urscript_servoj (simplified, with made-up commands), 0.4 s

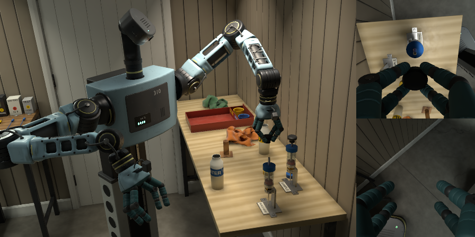R joints 56 89 -52 137 69 -65 132, 456 -284 306, 57 10 -82, 17 -99 0, 60, tips 18 -38 130, 19 38 131, -19 38 131, -19 -38 131. L joints -27 133 22 113 122 -66 85, 431 287 303, 0 1 -100, -65 -76 -1, 13, tips 19 14 131, 19 -16 131, -19 -16 131, -19 14 130. Torso joints 784. Base. Camera 1128 -767 902, -69 62 -38, 69 72 -8
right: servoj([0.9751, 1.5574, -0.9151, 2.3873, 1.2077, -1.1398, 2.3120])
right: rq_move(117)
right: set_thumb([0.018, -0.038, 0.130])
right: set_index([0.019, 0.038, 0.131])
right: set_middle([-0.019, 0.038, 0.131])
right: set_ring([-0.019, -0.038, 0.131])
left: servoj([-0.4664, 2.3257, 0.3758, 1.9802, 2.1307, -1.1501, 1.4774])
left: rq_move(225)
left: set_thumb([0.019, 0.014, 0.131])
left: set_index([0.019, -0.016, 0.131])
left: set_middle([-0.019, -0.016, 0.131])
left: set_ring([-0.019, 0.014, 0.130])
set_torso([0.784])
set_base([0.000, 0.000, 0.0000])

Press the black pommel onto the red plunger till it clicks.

right: set_ring([-0.019, -0.039, 0.131])
left: servoj([-0.5285, 2.3084, 0.3324, 2.0032, 2.0647, -1.0580, 1.5001])
left: rq_move(255)
left: set_thumb([0.018, -0.002, 0.125])
left: set_index([0.021, 0.007, 0.120])
left: set_middle([-0.017, 0.008, 0.119])
left: set_ring([-0.017, -0.007, 0.120])
set_base([0.000, 0.000, -0.0004])
